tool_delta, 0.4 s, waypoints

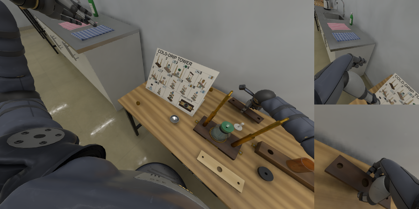R 577 565 388, 0 100 0, 83 0 55, 32, tips 15 14 124, 14 79 125, 6 44 69, -10 40 61, -21 40 55. L -242 118 476, 67 64 37, 49 0 -87, 96, tips 15 12 123, 21 -106 124, 4 -106 125, -13 -107 122, -28 -104 102. Base. Camera 1301, 0 80 60, 100 0 0

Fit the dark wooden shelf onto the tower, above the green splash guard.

R514479415500500521486t502530493i504470492m500500495r500501495l500501497 L500500499 B500500501
